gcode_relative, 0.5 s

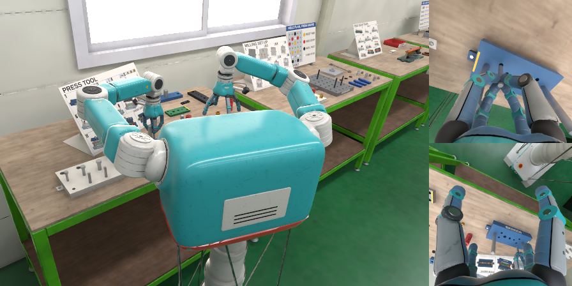R 404 -111 227, 0 0 -100, 0 100 0, 126, tips 0 -73 123, 72 0 123, 0 72 123, -72 0 123. L 530 137 102, 0 0 -100, 100 -2 0, 4, tips 0 10 123, 10 0 123, 0 -8 123, -8 0 123. Base. Camera -668 366 801, 78 -33 -53, -35 -93 7

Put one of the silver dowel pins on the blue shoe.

T2 G91 G1 X-1.5 Y-4.2 Z-9.6 A3.6 B-1.8 C0.4 S0.0
